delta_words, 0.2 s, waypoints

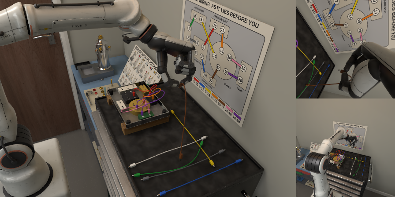R 115 452 665, 24 82 -52, 91 -1 42, 0, tips 26 52 154, 26 78 157, 9 64 90, -14 61 80, -31 59 73. Base. Camera 740, 0 60 80, 100 0 0

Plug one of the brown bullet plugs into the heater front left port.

R left 17 down 14 near 13 tipleft 1t501505498i501496498m500500500r500500500l500500500 B500500500
